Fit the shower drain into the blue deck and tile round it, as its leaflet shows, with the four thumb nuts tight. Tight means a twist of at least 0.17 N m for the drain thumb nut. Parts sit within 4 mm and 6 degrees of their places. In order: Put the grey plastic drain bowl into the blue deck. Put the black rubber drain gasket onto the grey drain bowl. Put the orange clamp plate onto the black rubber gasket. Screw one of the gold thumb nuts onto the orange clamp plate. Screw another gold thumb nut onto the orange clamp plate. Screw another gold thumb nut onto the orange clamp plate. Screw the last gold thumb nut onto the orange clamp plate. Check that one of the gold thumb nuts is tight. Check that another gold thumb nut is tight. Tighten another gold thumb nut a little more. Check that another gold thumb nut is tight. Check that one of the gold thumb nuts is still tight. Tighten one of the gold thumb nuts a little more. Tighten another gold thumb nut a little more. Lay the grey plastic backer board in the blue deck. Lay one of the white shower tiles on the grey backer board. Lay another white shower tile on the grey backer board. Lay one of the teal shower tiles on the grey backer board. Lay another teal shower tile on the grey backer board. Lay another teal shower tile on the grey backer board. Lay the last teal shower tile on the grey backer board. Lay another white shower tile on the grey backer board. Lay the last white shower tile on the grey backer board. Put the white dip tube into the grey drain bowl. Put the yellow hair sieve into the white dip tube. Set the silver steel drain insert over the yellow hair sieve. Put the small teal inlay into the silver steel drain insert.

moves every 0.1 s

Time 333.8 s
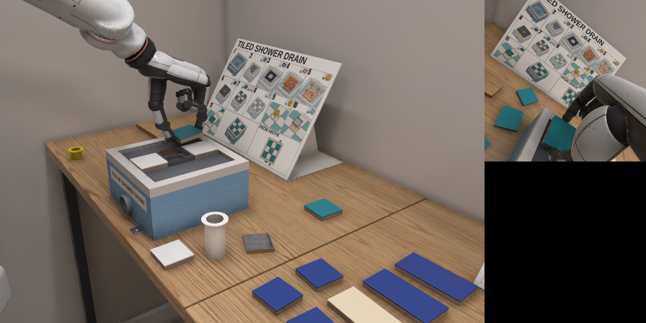C524 R469588491508600506581490557034t521528676i521602677m509564589r485560580l469560572e382486388

R500503499
R499502500
R499501499
hold
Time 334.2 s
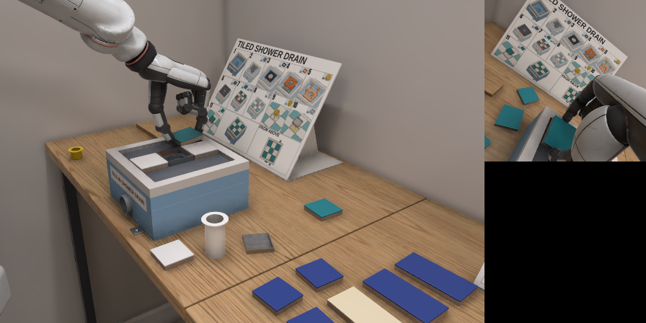C524 R469589490508600506581490557034t521528676i521602677m509564589r485560580l469560572e382486388

R501500498
R501502498
R500504499
R499504500
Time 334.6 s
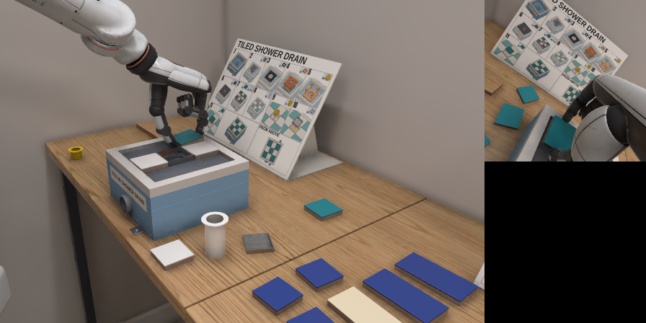C524 R469591490507600506582490557034t521528676i521602677m509564589r485560580l469560572e382486388

R499504501
hold
R499501500
R500499499
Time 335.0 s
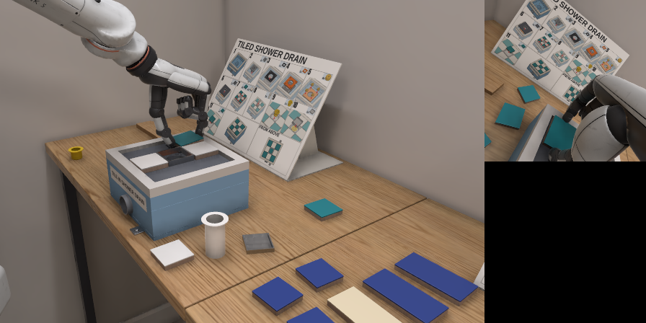C524 R469591490507600506581490557034t521528676i521602678m509564589r485560580l469560572e383486389

hold
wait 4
Rt501507499i501493499
Rt500501500i500499500
Rt500499500i500501500
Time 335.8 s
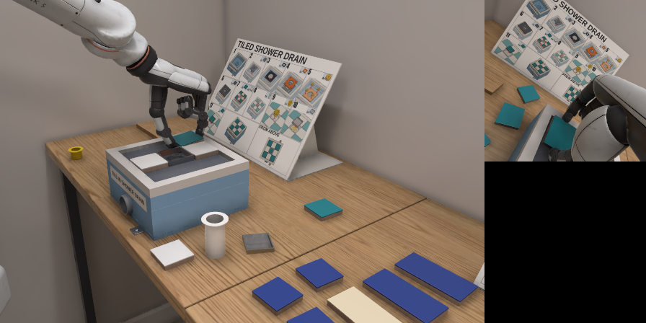C524 R469591490508600506581490557034t521528676i521603678m509564589r485560580l469560572e383486389

Rt500498500i500502500
Rt500498500i500502500
R499500500t500497500i500502500
Rt500496500i500505500m500499505r500498503l500499502
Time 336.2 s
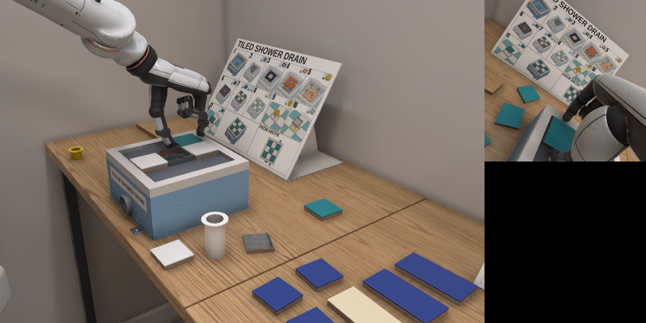C524 R469591490508600506581490557038t521526676i521605678m509564589r485560580l469560572e383486389

Ri500505500m500498510r500498509l500499505
Rt501497500m500497511l500498505
Rt501497500m499500509r500499505l501497508
Rt501497501m499500506r500500503l501498506
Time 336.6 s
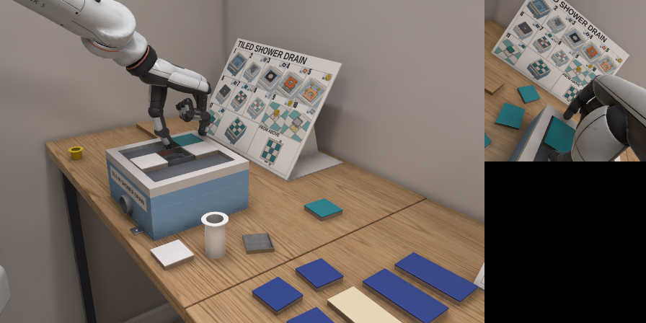C524 R469591490507600506581490557041t521523676i521610678m509561601r486558588l469557578e383486389

Rm500501504r500500503l501500504
Rr500500503l501500503
Rr500500503
Rm500500501r500500503
Rr500500502
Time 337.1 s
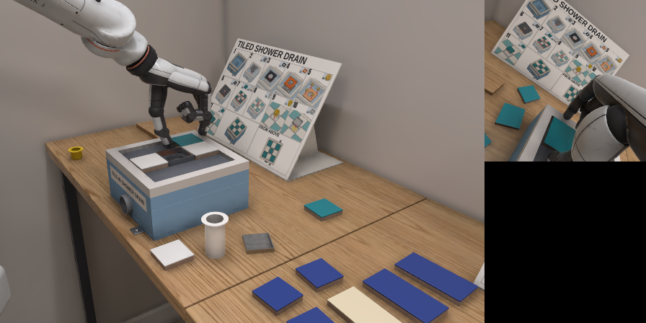C524 R469591490507600506581490557042t521523677i521610678m509562605r486557592l470556584e383486389

hold
R500495499t500494500i500504500
R500485500500501500500t500493500
R503478510500506500500t500496500
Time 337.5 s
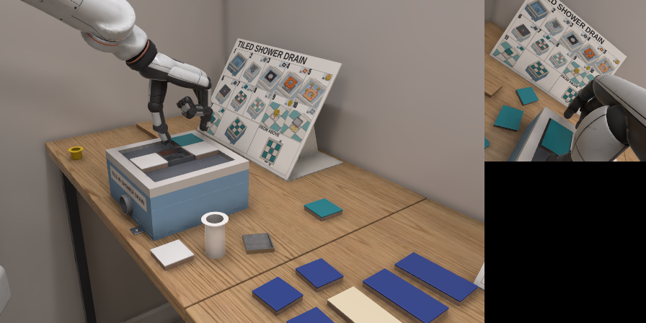C524 R469589490507600506582490557048t521518677i521613678m509562605r486557593l470556584e382486388

R509482528499513502500t500501500
R514494543498517503500t500502500
R516508551498518502500
R517518552498517502500
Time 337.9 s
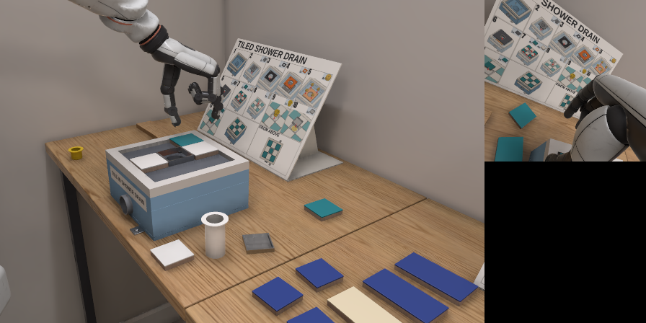C524 R474586507504600503593495537048t521519677i521614678m509562605r486557593l470556584e390490404

R516522550499516502500
R515526546500516501500
R514533542500516501500
R510536531500514501500
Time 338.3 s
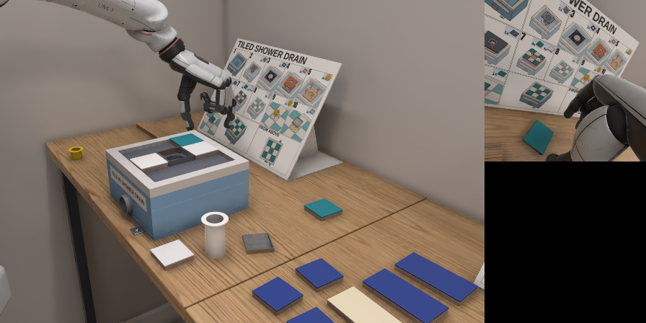C524 R480598527501600500599499513048t521519677i521614678m509562605r486557593l470556584e401506428

R506532516500509500500
R502521506501505500500
R500508501
R499500499501500499500
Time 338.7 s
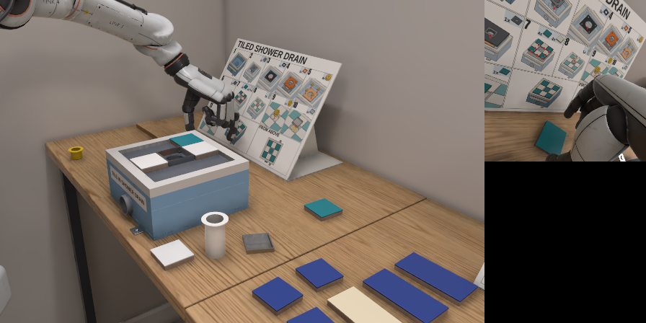C524 R481608531500600500600500503048t521519677i521614678m509562605r486557593l470556584e403514436

hold
hold
hold
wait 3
R501505498
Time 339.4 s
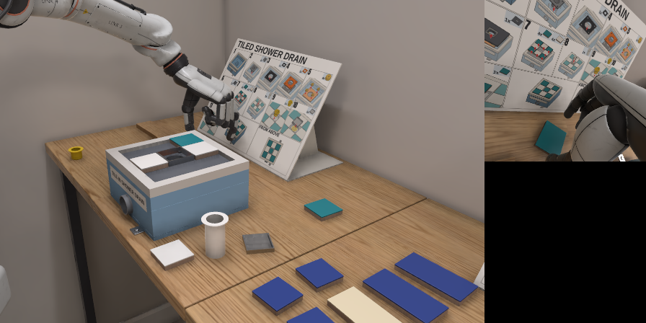C524 R481608531500600500600500504048t521519677i521614678m509562605r486557593l470556584e403513436

R502512498
R503518498
R502519499501500501500
R500517499
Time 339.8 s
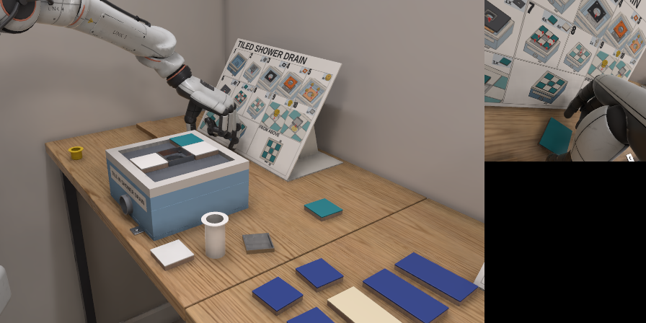C524 R482616531499600500600501503048t521519677i521614678m509562605r486557593l470556584e405515437

R499514499
R499507499
hold
Rt500506500i500495501
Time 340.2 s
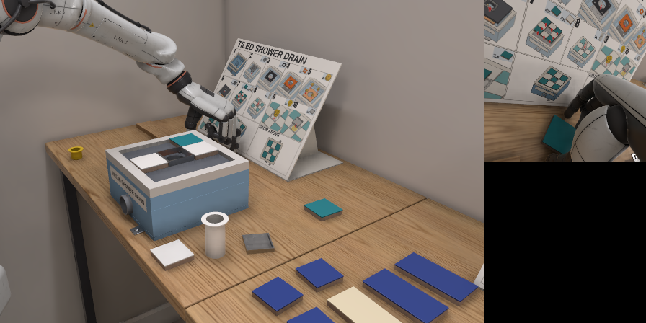C524 R482618531499600501600501503048t521519677i521614678m509562605r486557593l470556584e405516438

Rt500511500i500489501
Rt500512500i500488500
Rt500511500i501487500
Rt500496500i501485500
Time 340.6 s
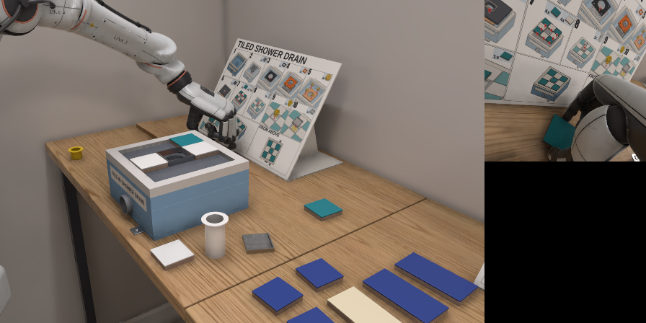C524 R482618531500600501600500503033t521529677i521605679m509562605r486557593l470556584e405516438

Rt500501499i501496499
Rt500506499i501492498m500500497r500500498l500500498
Rt501516497i501492497m500499495r500500496l501500496
Ri501490498r500500496
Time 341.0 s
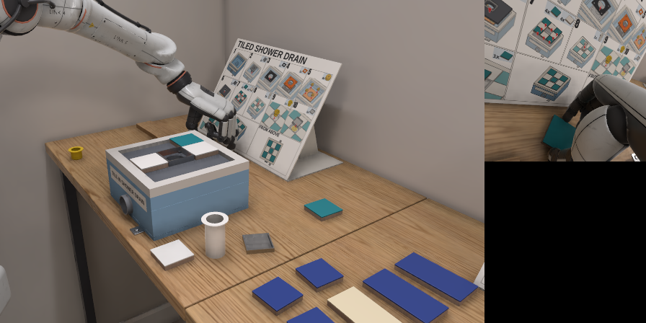C524 R482618531500600501600500503032t521529676i521603678m509561602r486557591l470556582e405516438

Rt501514498i501488498m500500495r500500496l501501496
Rm500500495r500500496l501501496
Rr500501496
Rt501512498i502487498m500500496r500501496l500501497
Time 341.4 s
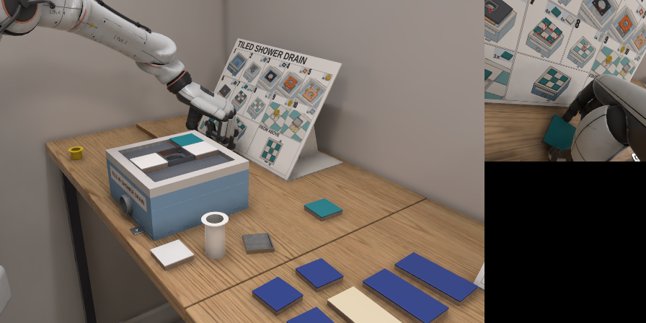C524 R482618531500600501600500503032t521529676i521603678m509561596r486557586l470557578e405516438

Rm500500496r500501496l500501497
hold
R499495499m500501496r500501496l500501497
R499485499
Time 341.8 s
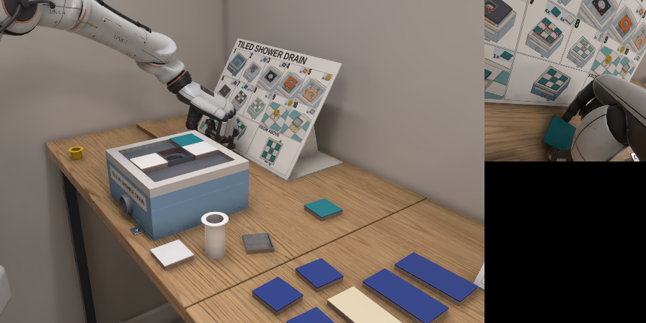C524 R482617531499600500600501503032t521529676i522603678m509562591r486558581l469558574e405516438

R499468499500498500500
R500452498500495501500t501513498m500502498r499502499l500501499
R498444495500492501500
R493444489500490502500
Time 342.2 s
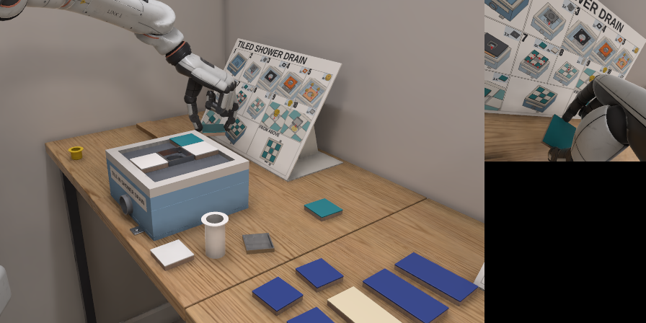C524 R482600530499600501599501510033t522529676i522603678m509564589r486560580l469560573e403510432

R486452479499489502500
R479464467499487502500
R472478458499487503500
R469489454500487503500
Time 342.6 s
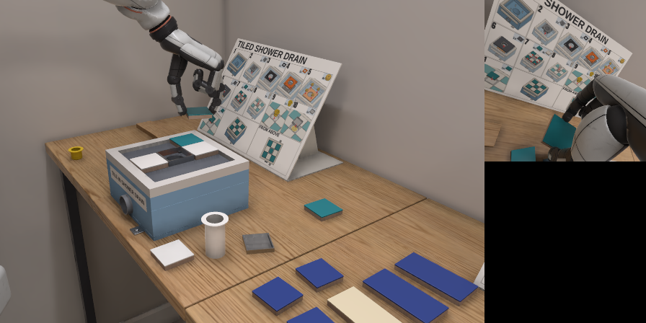C524 R472584515496600499595504531033t522529676i522603678m509564589r486560580l469560572e396496415

R468497454499488503500
R468498453499489503500
R468498452499490503500
R468498451498490503500
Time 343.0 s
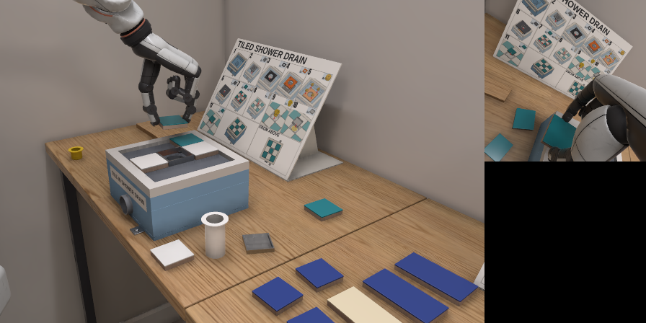C524 R459583495493600498588507546033t522529676i522603678m509564589r486560580l469560572e385487394

R468499452498491502500
R467501453498493502500
R472505460498494502500
R482509473498495502500
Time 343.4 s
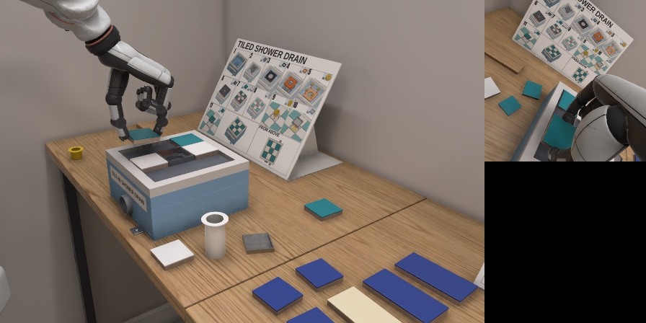C524 R447585476493600496583508556033t522529676i522603678m509564589r486560580l469560572e373485375

R491509486499496502500
hold
hold
hold
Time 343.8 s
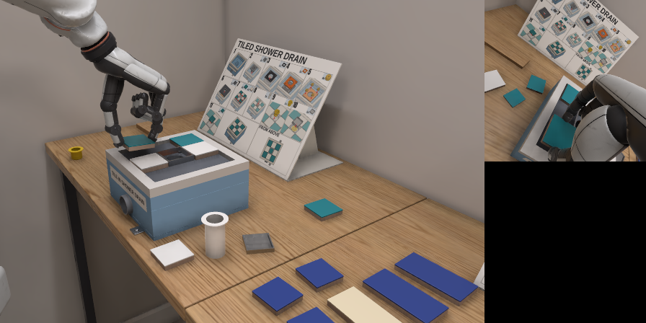C524 R445586474492600495581510558033t522529676i522603678m509564589r486560580l469560572e371485373

R500500500499500501500
hold
R500501499
R500502499t502513498r500501499
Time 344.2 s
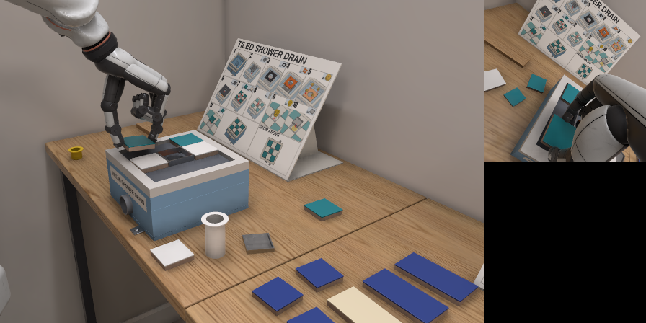C524 R445587474491599494581511558033t522529676i522603678m509564589r486560580l469560572e371485373

R499502499
R499502500
R499503500
R500504500
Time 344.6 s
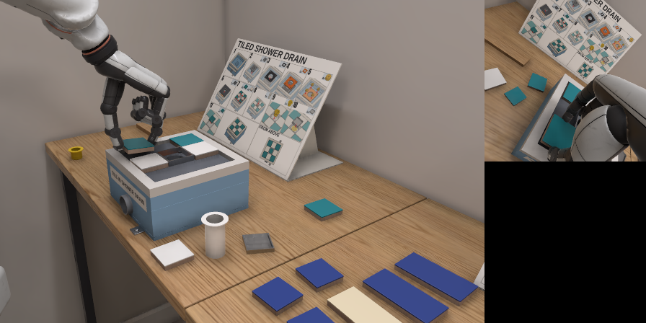C524 R445588474491599494581511558033t522529677i522603678m509564589r486561579l469560572e372485374

hold
R500501499
R500500498501501500500
R501500498
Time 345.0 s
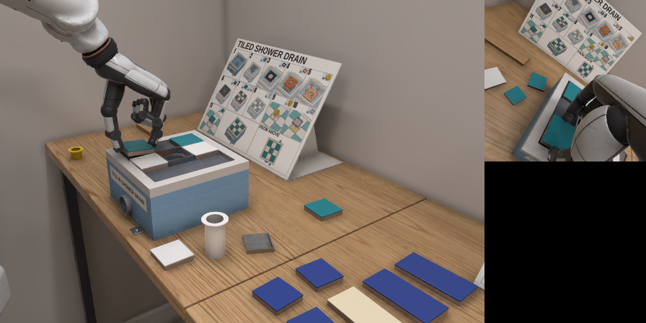C524 R445589473491599495581510557033t522529677i522603678m509564589r486561579l469560572e372485374

R501502499500500500500
R500504500
R499505500
R499504500
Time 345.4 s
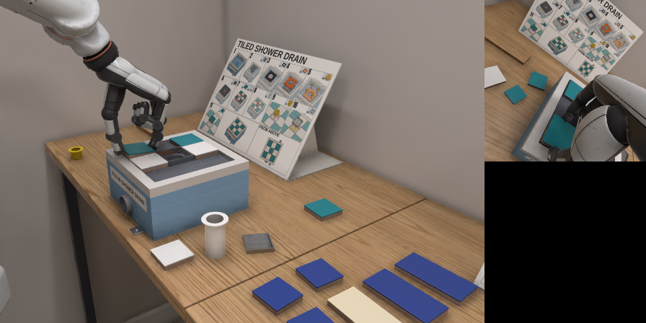C524 R445591473491599495581511557033t522529677i522603678m509564589r486561579l469560572e372485374

R499503500
hold
hold
Rt500507499i500493499
Rt500501500i500499500
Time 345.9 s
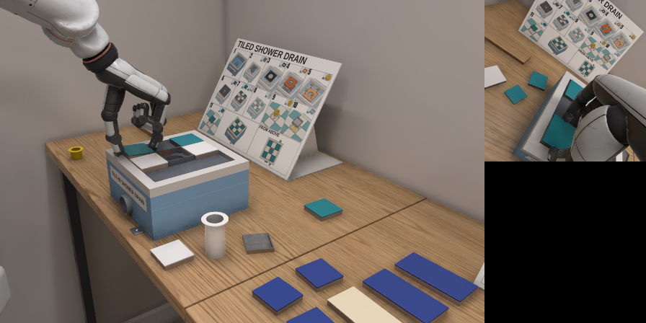C524 R445591474491599495581510557034t522529677i521603678m509564589r486561579l469560572e372485374

Rt500499500i500501500
Rt500499500i500502500
Rt500498500i500503500
Rt500497500i500503500
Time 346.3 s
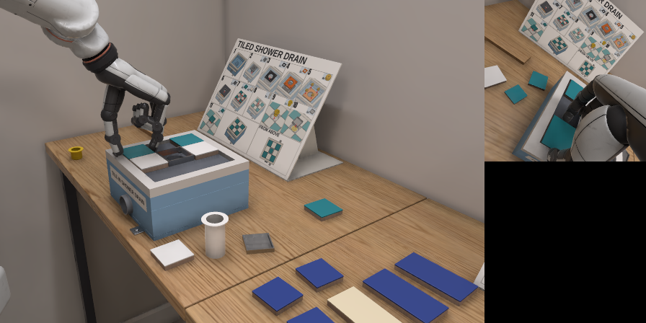C524 R445591473491599495581510557036t522527677i521604678m509564589r486561579l469560572e372485374

Rt500495500i500507500m500499505r500498503l500499502
Ri500508500m500499508r500497509l501497507
Rt499497500i500509501m500499508r500499507l501498505
Rm500500509r500499504l501498507
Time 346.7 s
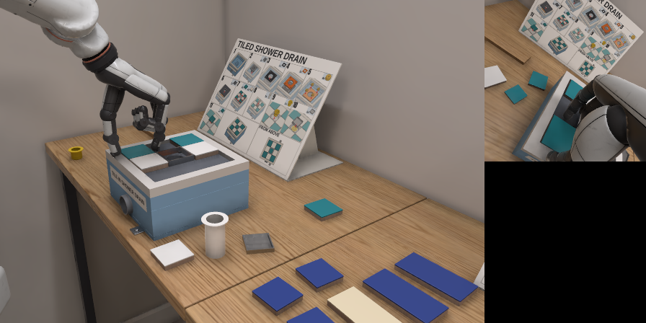C524 R445591473491599495581510557043t522522677i521610678m509563597r486558587l469557578e372485374

Ri500505501m500499508r500500503l500500504
Ri500504500m500499507l500500502
Rr500500503l501500502
Rr500500503l501500502
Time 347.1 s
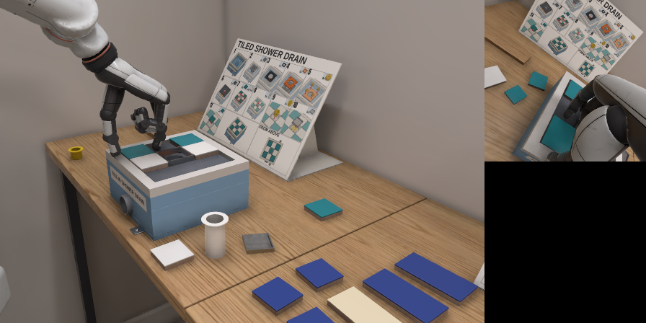C524 R445591473491599495581510557044t521522677i522612678m509562605r486558590l469557582e372485374

Rr500500503
Ri499502500r500500503l500499502
Rr500499502
R502497500t500497500i499505500
R504488499
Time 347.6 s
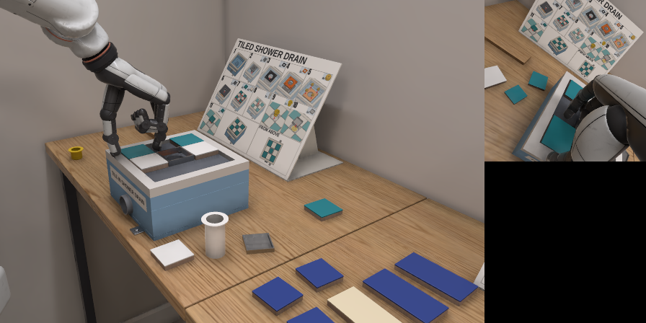C524 R445591473491599495581510557044t521522677i521613678m509562605r486557593l469556584e372485374

R515482497i500502500l501500500
R534484494500501499500i500498500
R549491492i501497500
R556496491501501499500
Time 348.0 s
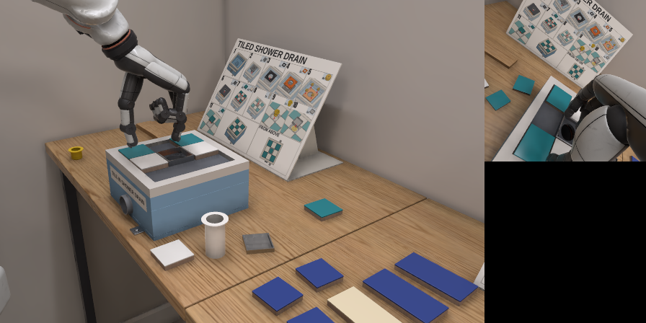C524 R455585472491600495582510557049t521519677i521616678m509562605r486557593l470556584e375485378

R556499490
R555500489501501498500
R555500489500501497500
R555500489500502497500
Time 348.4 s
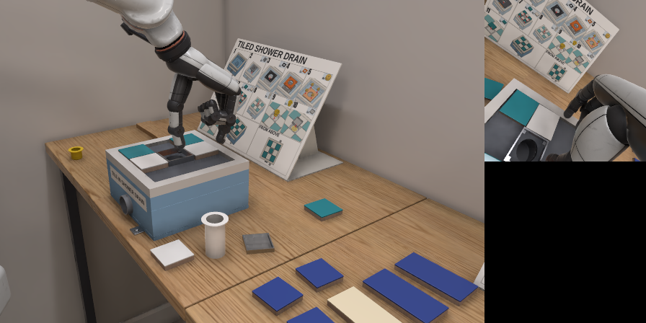C524 R480585469491600496582509556048t521519677i522614678m509562605r486557593l470556584e386486387

R555500490501502497500
R555500490501501497500
R555499490501501496500
R555499490501502496500
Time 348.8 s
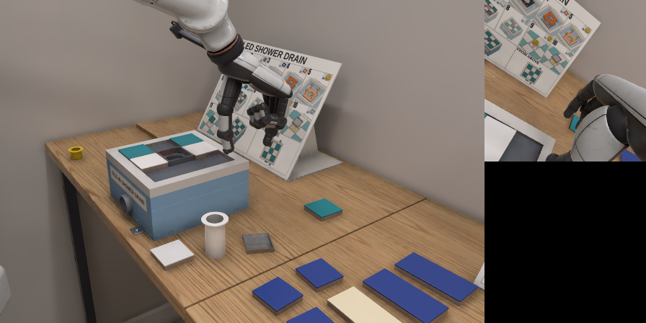C524 R507585465494600497583507555048t521519677i522614678m509562605r486557593l470556584e400490393

R554500490501502497500
R555501489501502497500
R552507490
R548517491501501497500
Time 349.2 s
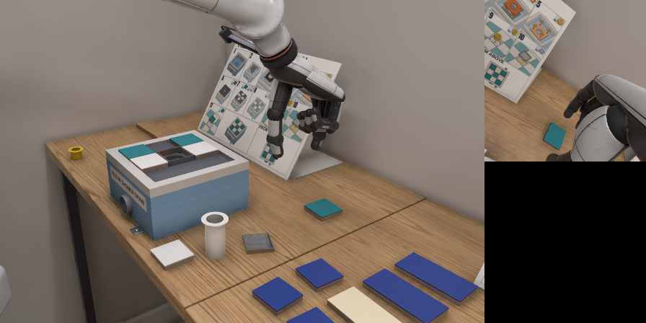C524 R531587461495600498584505553048t521519677i522614678m509562605r486557593l470556584e416498397

R539531493501501496500
R523543496501502496500
R510545498
R503538499
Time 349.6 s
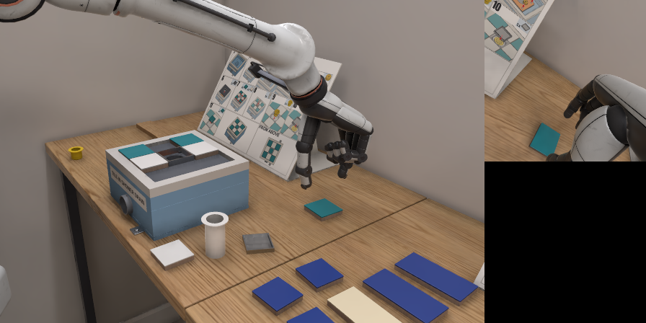C524 R543603459498600499585503552048t521519677i522614678m509562605r486557593l470556584e427506400

R500523500
R498509500
hold
hold
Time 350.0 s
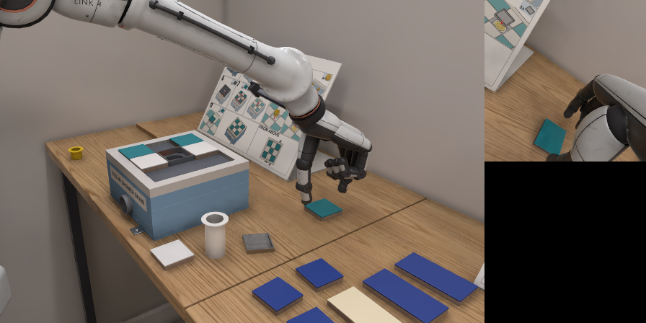C524 R543609459499600499586501552048t521519677i522614678m509562605r486557593l470556584e429507401

hold
hold
R499500501
hold
hold
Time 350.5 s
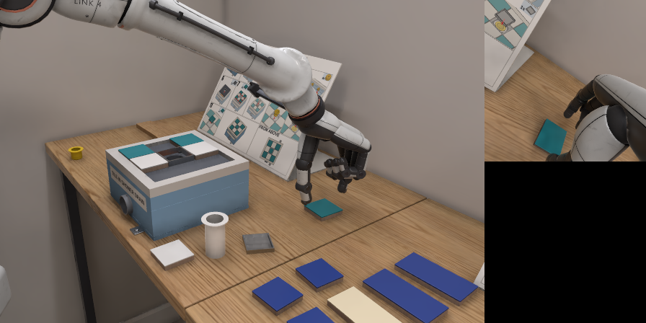C524 R543610459499600499586501552048t521519677i522614678m509562605r486557593l470556584e429507401

hold
R498507501501500499500
R498516502502499499500
R499521502
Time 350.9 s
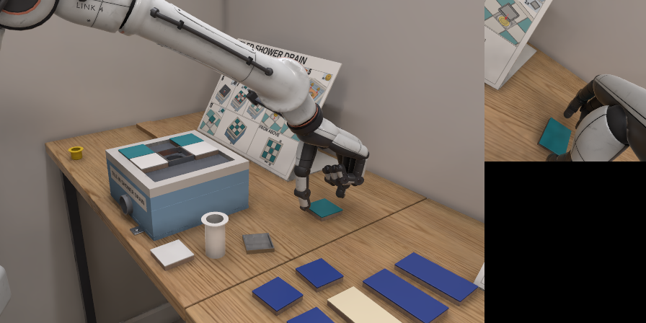C524 R543615460500600500585500553048t521519677i522614678m509562605r486557593l470556584e429508401

R500518501
R499510500
hold
hold
Rt501503500i500497500
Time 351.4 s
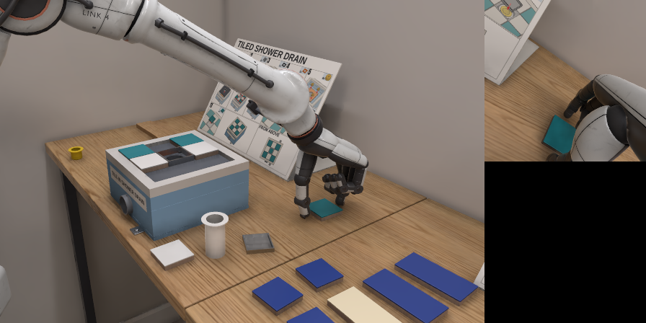C524 R543618460500600501585500553048t521519677i522614678m509562605r486557593l470556584e431510402

Rt500508500i500492500
Rt500512500i500488500
Rt500512500i500488500
Rt500511500i500488500
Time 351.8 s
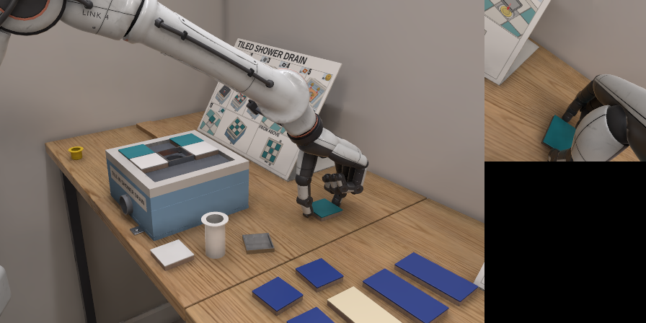C524 R543618460500600500585500553034t521527677i521603678m509562605r486557593l470556584e431510402

R499501500t500499500i500499500
Rt501504499i501495499m500500499r500500499l500500499
Rt501509498i501491498m500500495r500500496l500500496
Rt501512498i501488498l501501496
Rt501512498i501489498m500500495r500500496l501501496
